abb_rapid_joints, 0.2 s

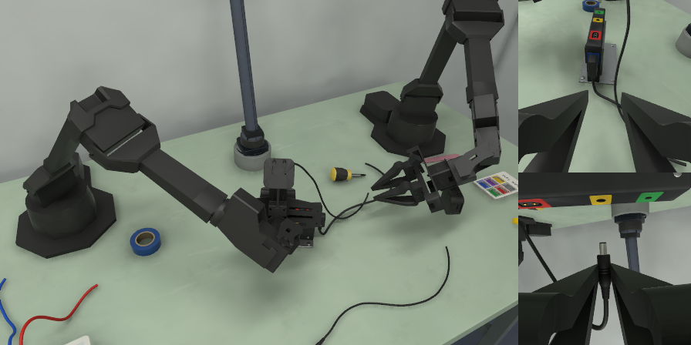R joints 40 41 71 66 106 -120, 278 -51 147, -88 40 -26, -42 -91 -1, 9. L joints 25 17 108 63 72 62, 339 145 123, -36 -77 -52, -91 41 2, 26. Camera 778 -288 646, -71 28 -64, 36 93 1
T_ROB_R: MoveAbsJ [40.3,41.5,70.9,65.8,106.2,-119.8], vmax, fine, tool0;
T_ROB_R: g_MoveTo 8.9;
T_ROB_L: MoveAbsJ [25.5,16.5,107.7,63.3,72.5,61.7], vmax, fine, tool0;
T_ROB_L: g_MoveTo 25.8;

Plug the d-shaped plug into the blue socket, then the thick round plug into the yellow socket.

T_ROB_R: MoveAbsJ [40.3,41.5,72.1,66.2,106.2,-120.8], vmax, fine, tool0;
T_ROB_R: g_MoveTo 0.0;
